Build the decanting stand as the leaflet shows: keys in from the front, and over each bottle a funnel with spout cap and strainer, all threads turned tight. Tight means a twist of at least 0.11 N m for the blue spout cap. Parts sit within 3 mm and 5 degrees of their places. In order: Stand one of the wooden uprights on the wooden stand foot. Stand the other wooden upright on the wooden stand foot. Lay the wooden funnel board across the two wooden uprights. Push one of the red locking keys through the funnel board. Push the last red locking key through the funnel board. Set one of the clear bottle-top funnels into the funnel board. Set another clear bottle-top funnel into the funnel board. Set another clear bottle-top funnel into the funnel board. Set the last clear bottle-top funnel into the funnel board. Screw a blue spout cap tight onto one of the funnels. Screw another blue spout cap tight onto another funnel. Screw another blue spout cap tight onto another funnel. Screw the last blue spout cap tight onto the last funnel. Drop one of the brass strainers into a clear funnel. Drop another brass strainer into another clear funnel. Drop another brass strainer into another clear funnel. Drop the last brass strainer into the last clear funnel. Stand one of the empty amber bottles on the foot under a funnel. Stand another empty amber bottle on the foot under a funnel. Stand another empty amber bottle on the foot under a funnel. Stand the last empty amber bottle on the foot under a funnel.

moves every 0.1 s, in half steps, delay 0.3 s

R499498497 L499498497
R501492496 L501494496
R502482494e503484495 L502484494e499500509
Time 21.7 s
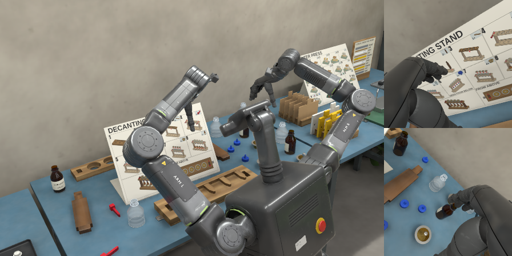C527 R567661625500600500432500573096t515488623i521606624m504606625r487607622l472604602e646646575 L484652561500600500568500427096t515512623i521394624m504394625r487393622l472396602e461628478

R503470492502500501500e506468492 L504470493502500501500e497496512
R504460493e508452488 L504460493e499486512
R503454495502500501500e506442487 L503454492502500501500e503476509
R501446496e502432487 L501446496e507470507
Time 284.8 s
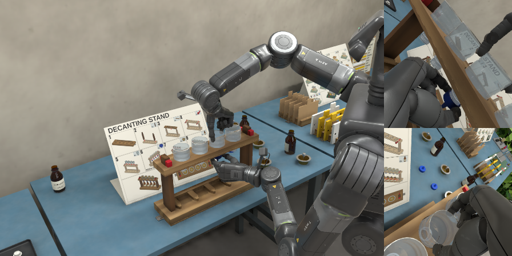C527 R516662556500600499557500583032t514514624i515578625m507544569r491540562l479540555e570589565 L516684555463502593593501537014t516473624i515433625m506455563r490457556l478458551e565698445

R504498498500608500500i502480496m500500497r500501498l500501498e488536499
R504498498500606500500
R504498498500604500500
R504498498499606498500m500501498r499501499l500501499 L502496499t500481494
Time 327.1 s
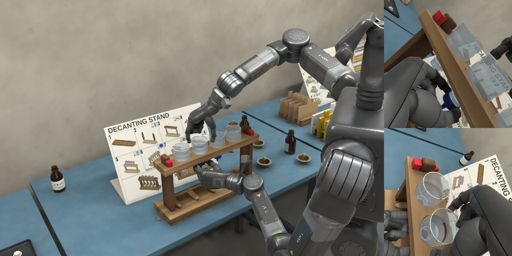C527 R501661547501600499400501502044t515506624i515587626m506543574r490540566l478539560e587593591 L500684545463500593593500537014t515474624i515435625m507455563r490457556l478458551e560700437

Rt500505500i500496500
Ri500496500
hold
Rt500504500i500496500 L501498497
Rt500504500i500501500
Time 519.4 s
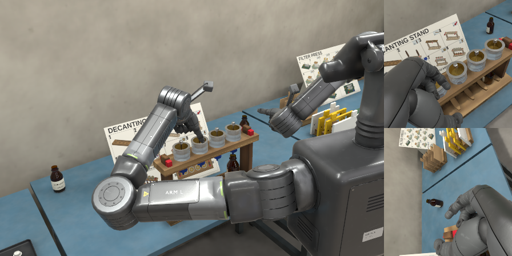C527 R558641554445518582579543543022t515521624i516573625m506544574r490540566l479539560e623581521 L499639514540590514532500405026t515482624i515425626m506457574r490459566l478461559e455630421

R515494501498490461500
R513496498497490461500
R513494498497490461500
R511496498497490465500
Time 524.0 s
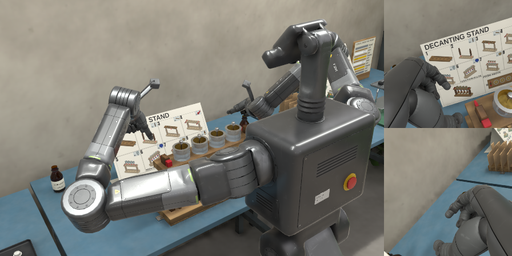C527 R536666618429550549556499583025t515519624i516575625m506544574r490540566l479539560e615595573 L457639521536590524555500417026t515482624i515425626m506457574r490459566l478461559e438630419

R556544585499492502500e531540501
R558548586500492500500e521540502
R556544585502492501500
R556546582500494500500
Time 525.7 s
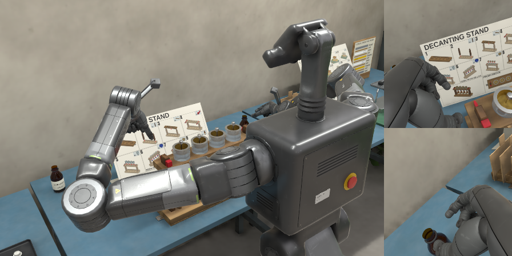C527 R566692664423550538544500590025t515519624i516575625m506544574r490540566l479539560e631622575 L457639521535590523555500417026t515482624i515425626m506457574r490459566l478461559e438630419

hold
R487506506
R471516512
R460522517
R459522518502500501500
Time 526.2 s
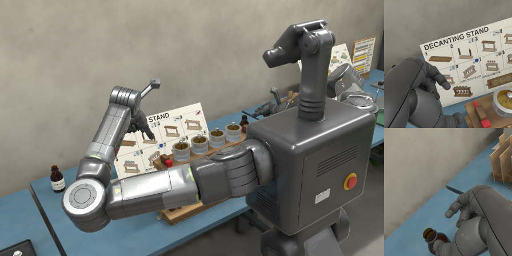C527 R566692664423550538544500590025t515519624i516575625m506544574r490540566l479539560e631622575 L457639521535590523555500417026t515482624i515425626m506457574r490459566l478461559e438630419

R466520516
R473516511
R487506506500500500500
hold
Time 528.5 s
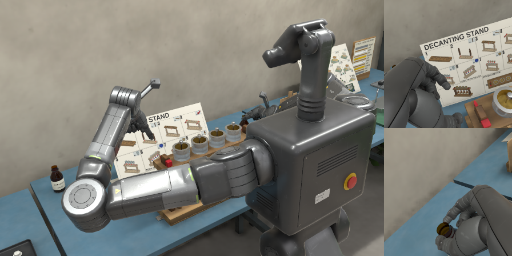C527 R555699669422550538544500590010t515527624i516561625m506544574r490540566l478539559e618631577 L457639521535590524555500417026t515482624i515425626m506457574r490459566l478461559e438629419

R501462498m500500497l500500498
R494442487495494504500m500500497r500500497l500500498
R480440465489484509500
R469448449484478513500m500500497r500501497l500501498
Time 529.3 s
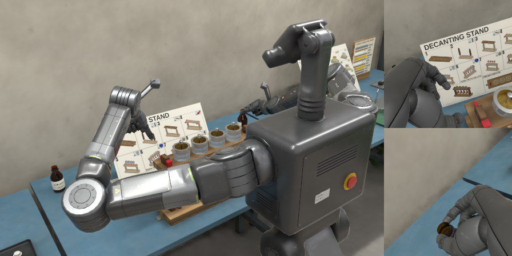C527 R551687662417548528536509593008t515529624i515560625m506544567r490540559l479540553e624621577 L457639521536590524555500417026t515482624i515425626m506457574r490459566l478461559e438629419

R470448425481470511500
R483434424484472506500
R496422426486474500500r499501499
R510432442491482496500
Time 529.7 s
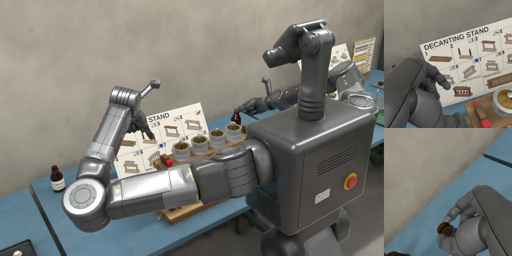C527 R543680648408540505516525596008t514529624i515561625m506545564r490541557l478541552e632619575 L457639521536590523555500417026t515482624i515425626m506457574r490459566l478461559e438630419

R515450467496492495500
R515468484502498494500
R515474491503500495500
R515474491501500496500e513474487
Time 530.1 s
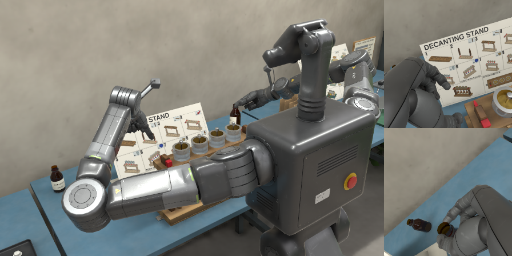C527 R541666633409538485499534594009t514529624i515561625m506545563r490543556l478542551e639607571 L457639521536590524555500417026t515482624i515425626m506457574r490459566l478461559e438629419

R515472491501502496500e519482486
R515470488503500495500e522494488
R518468490503502495500e526494486
R524462492504506493500t504520494e535492480
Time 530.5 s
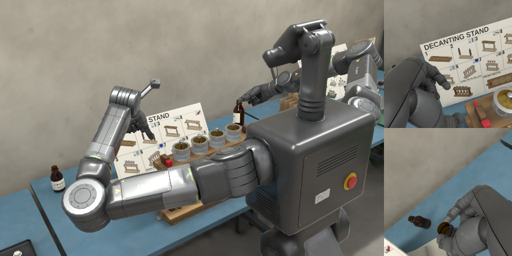C527 R544661631410542485500534594009t514529624i515561625m506545563r490543556l478542551e641600569 L457639521536590523555500417026t515482624i515425626m506457574r490459566l478461559e438630419

R532456495507508493500e539494478
R535452494509510494500e543498475
R539446495510512492500e546504473
R552434498514518493500e559526469
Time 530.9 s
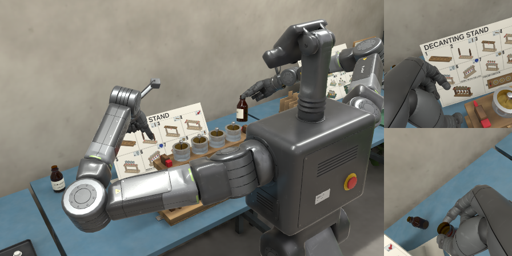C527 R548655629412546488503532595009t514529624i515561625m506545563r490543556l478542551e647598566 L457639521536590524555500417026t515482624i515425626m506457574r490459566l478461559e438630419

R563420506519524493500e565546466
R570416510522530495500e560554468
R567418511524530497500e546552473
R563424510521528497500e533540479
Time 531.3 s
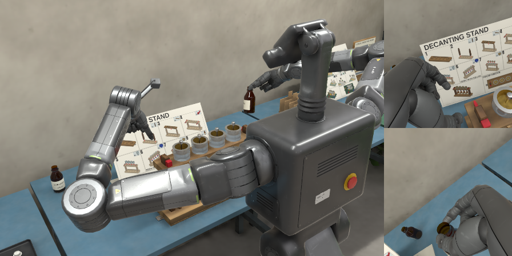C527 R556644629414551499513524596009t515529624i515560625m506545563r490543556l478542551e657599560 L457639521536590524555500417026t515482624i515425626m506457574r490459566l478461559e438630419

R556434510519526496500e524522482
R543448507516520498500
R527462503510514499500
R513482502
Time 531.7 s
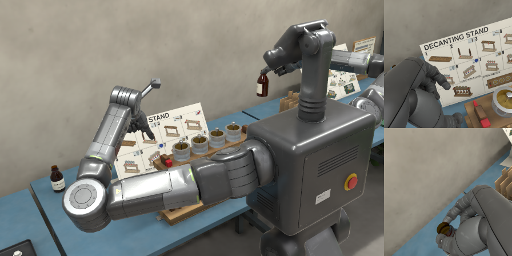C527 R571628633418551525534508594009t515529624i515560625m506545563r490543556l478542551e667610554 L458639521535590524555500417026t515482624i515425626m506457574r490459566l478461559e438630419

hold
R500500500501500498500
R498498499
hold
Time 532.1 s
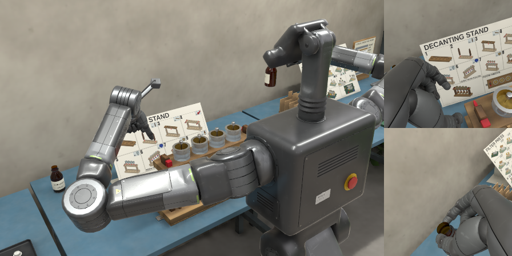C527 R578620635422550538544501590009t515529624i515560625m506545563r490543556l478542551e669611552 L458639521535590524555500417026t515482624i515425626m506457574r490459566l478461559e438630419

B499501499
B493507495
B484516487
B475526479
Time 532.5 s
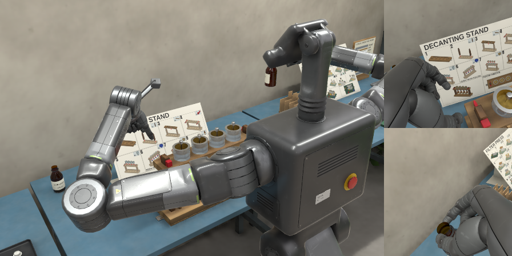C527 R578620635422550538544500590009t515529624i515560625m506545563r490543556l478542551e669611552 L458639521535591524555500417026t515482624i515425626m506457574r490459566l478461559e438630419

B467534473
B462540469
B457545465
B455547463
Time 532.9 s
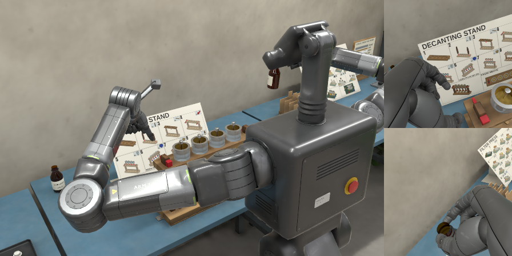C527 R582621628423550540547501588009t515529624i515560625m506545563r490543556l478542551e671611541 L458639519536591522552500415026t515482624i515425626m506457574r490459566l478461559e435629415

B455547463
B457546464
B461541467
R498500504 B466536472
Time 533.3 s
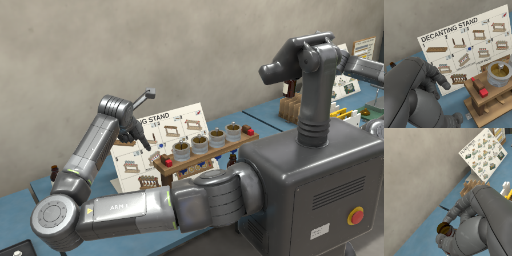C527 R592620599428550548555500583009t515529624i515560625m506545563r490543556l478542551e672611506 L458639502538590519544500410026t515482624i515425626m506457574r490459566l478461559e425630404

Rt502521493 B473528478
B482519485
B491509492
hold
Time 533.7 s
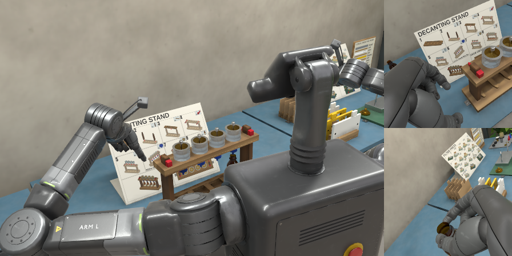C527 R599619572433550555563500578009t515529624i515560625m506545563r490543556l478542551e670611472 L456638489540590515535500406026t515482624i515425626m506457574r490459566l478461559e414630395

hold
hold
hold
hold
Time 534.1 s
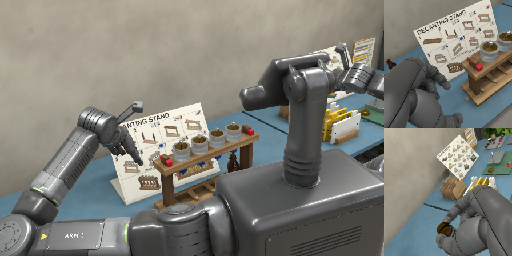C527 R600620564434550557565500576009t515529624i515560625m506545563r490543556l478542551e668611462 L455639485540590514532500405026t515482624i515425626m506457574r490459566l478461559e411630393

hold
hold
hold
hold
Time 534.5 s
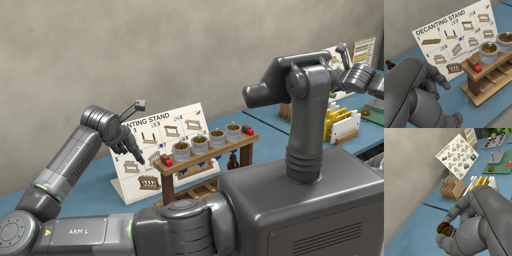C527 R601620566434550556565500576009t515529624i515560625m506545563r490543556l478542551e669611463 L456639486540591514532500405026t515482624i515425626m506457574r490459566l478461559e411630393

hold
R482512490500502500500
R464530481500504500500
R448548474500506500500
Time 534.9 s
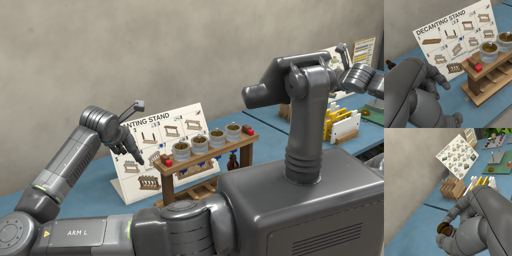C527 R601620565434550556565500576009t515529624i515560625m506545563r490543556l478542551e669611462 L456639486540591514532500405026t515482624i515425626m506457574r490459566l478461559e411630392

R437560468500506500500
R427566465500506500500
R427568465500508500500
R426568462500508500500e456482555
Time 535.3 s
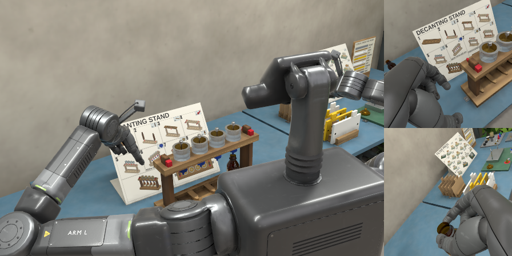C527 R595626562436550558567500574009t515529624i515560625m506545563r490543556l478542551e667611464 L456639486540591514532500405026t515482624i515425626m506457574r490459566l478461559e411630392

R426570462500508500500e445484562
R426568462500508500500e435490567
R428572463500508500500e426502570
R428568463500508500500e412508572
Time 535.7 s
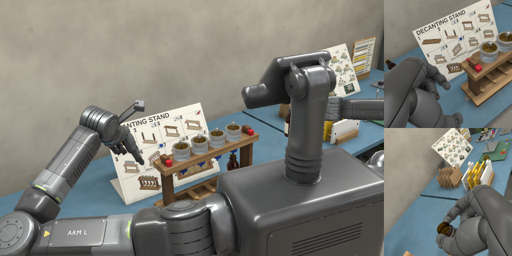C527 R580640555439550561571500570009t515529624i515560625m506545563r490543556l478542551e661608474 L456639486540591514532500405026t515482624i515425626m506457574r490459566l478461559e411630392

R427568465500508500500
R426570462500508500500
R428572463500508500500
R428568463500508500500
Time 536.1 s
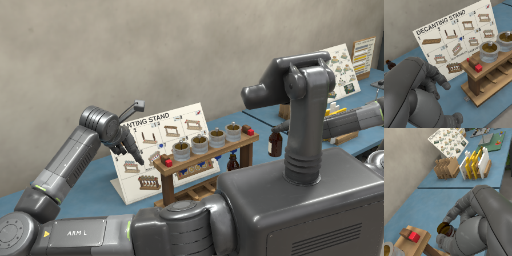C527 R566655548443550565575500566009t515529624i515560625m506545563r490543556l478542551e646608488 L456639486540590514532500405026t515482624i515425626m506457574r490459566l478461559e411630393

R430568464499508502500e394548538
R428570463499508502500e389548530
R427570467500508500500e383540522
R425562485500506500500e382532511
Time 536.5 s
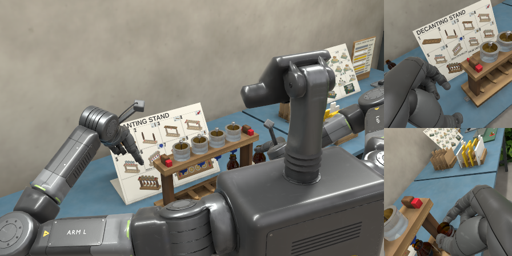C527 R550670540447550568579500562009t515529624i515560625m506545563r490543556l478542551e625616500 L456639486540591514532500405026t515482624i515425626m506457574r490459566l478461559e411629392

R425552510500506500500e389514503
R433536541e418508498
R444518559e444506496
R464508557
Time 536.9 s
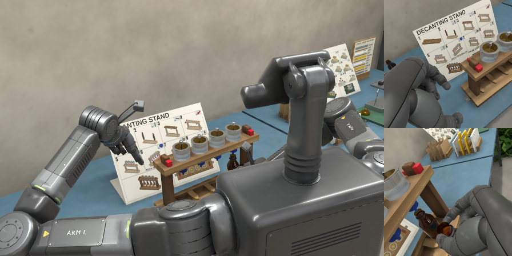C527 R535684535450549571582500557009t515529624i515560625m506545563r490543556l478542551e601624504 L456639486540590514532500405026t515482624i515425626m506457574r490459566l478461559e411630392

R477502543
R490498524
hold
hold
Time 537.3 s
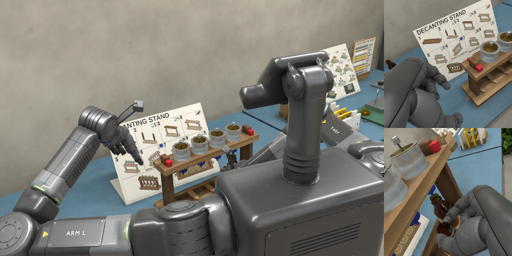C527 R522690545452549572583500556009t515529624i515560625m506545563r490543556l478542551e588626503 L455639486540590514532500405026t515482624i515425626m506457574r490459566l478461559e411630393

hold
hold
hold
R504498499
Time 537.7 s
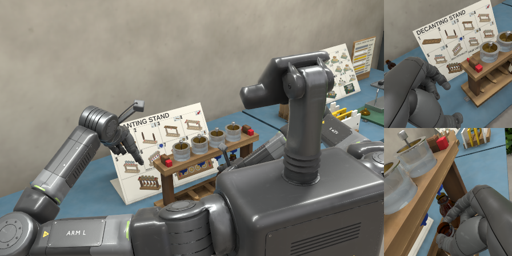C527 R521690548452550572583500556009t515529624i515560625m506545563r490543556l478542551e586626503 L456639486540590514532500405026t515482624i515425626m506457574r490459566l478461559e411630393

hold
hold
R503498499
hold
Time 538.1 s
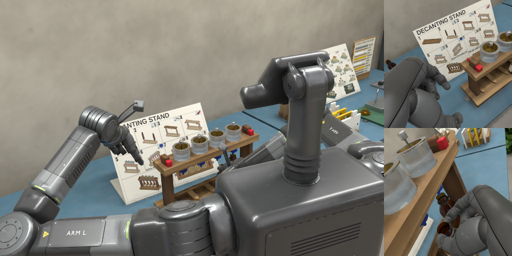C527 R521690548451550572583500556009t515529624i515560625m506545563r490543556l478542551e587626503 L456639486540590514532500405026t515482624i515425626m506457574r490459566l478461559e411630393

hold
R501498503
R499500508500502500500
R496500511
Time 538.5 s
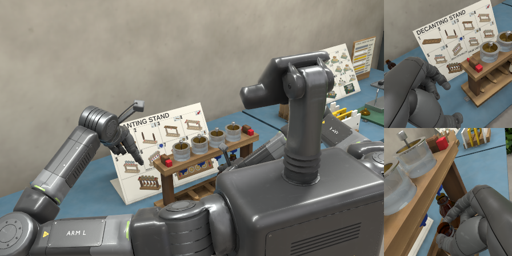C527 R521690548451550572583500556009t515529624i515560625m506545563r490543556l478542551e587626503 L456639486540590514532500405026t515482624i515425626m506457574r490459566l478461559e411630393

R493498515
R490496516
R489496520
R487498521
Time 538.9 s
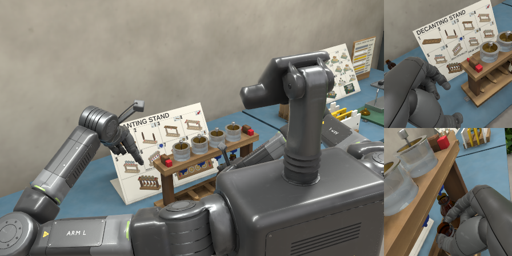C527 R520691550452550572583500555009t515529624i515560625m506545563r490543556l478542551e586627503 L456639486540590514532500405026t515482624i515425626m506457574r490459566l478461559e411630393

R489498520
R491498514
R497498509
R499500504
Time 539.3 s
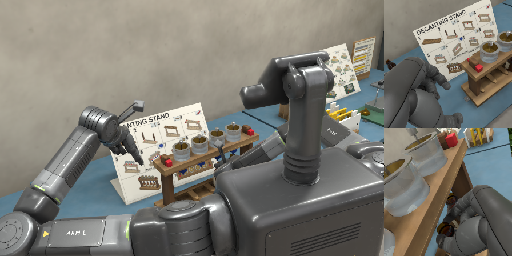C527 R518691554452550572583500555009t515529624i515560625m506545563r490543556l478542551e584627503 L456639486540590514532500405026t515482624i515425626m506457574r490459566l478461559e411630393

R502502501
Ri503481493
hold
hold
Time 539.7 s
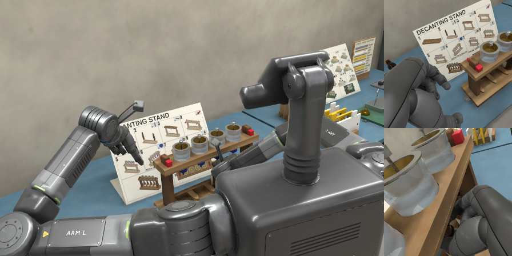C527 R516691556452550572583500555009t515529624i515560625m506545563r490543556l478542551e582628502 L456639486540590514532500405026t515482624i515425626m506457574r490459566l478461559e411630393

Rt501511497i502490497
Rt500499500i500499500
Ri500501500
Rt500498500i500501500
Rt500498500i500502500
Rt500498500i500502500
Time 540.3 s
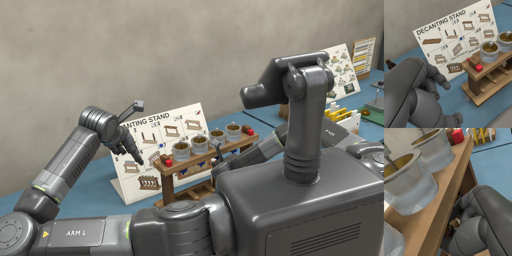C527 R516691556452550572583500555010t515529624i516561625m506545563r490543556l478542551e582628502 L456639486540590514532500405026t515482624i515425626m506457574r490459566l478461559e411630393

Rt500493500i500510500m500499504r500499502l501498502
Rt500495500r500498506l501498503
Rm500499508r500500505l501498506
Rm500499507r500499503
Rm500500506r500500502
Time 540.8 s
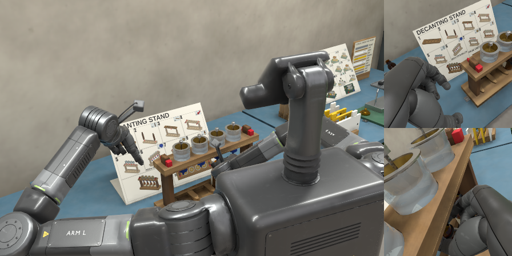C527 R516691556452550572583500555016t515525624i516566626m506545563r490542557l478541552e582628502 L456639486540590514532500405026t515482624i515425626m506457574r490459566l478461559e411630393

Rm500500504r500500502l500500502
R510496489r500500502l500500502
R524496468r500500502
R541490446r500500502
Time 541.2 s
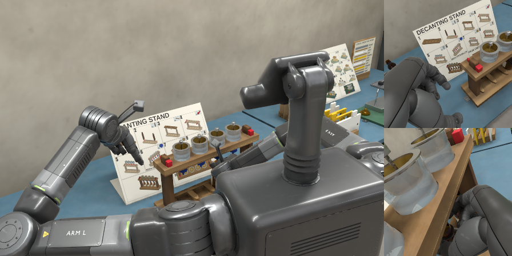C527 R516691556452550572583500555022t515521624i516573626m506543572r490541562l479539557e582628502 L456639486540590514532500405026t515482624i515425626m506457574r490459566l478461559e411630393

R560482434
R569462435r500499501
R567440445r500499501
R550416464
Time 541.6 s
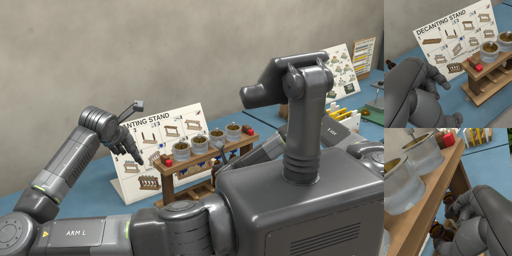C527 R520691550452550572583500555022t515521624i516573626m506543574r490541565l478539559e586627503 L455639486540590514532500405026t515482624i515425626m506457574r490459566l478461559e411630393

R527398484
R508386496e528424493
R502382501
R502386501
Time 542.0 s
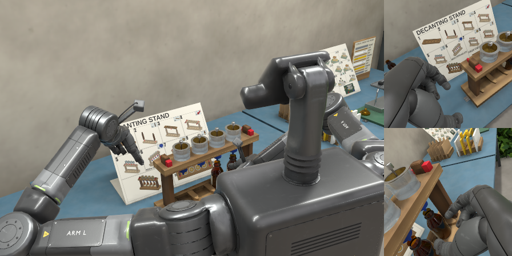C527 R533680539452550572583500555022t515521624i516573626m506543574r490540566l478539559e598619504 L456639486540590514532500405026t515482624i515425626m506457574r490459566l478461559e411630393

R503394499
R503408497
R503428497
R503452499
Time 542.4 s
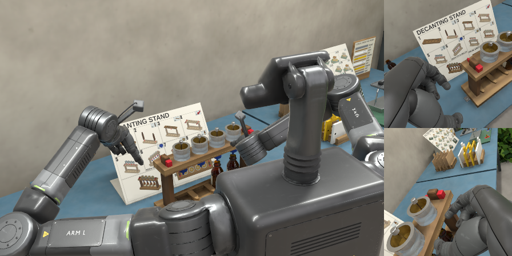C527 R533657539452550572583500555022t515521624i516573626m506543574r490540566l478539559e604604502 L455639486540590514532500405026t515482624i515425626m506457574r490459566l478461559e411630392

hold
hold
hold
hold
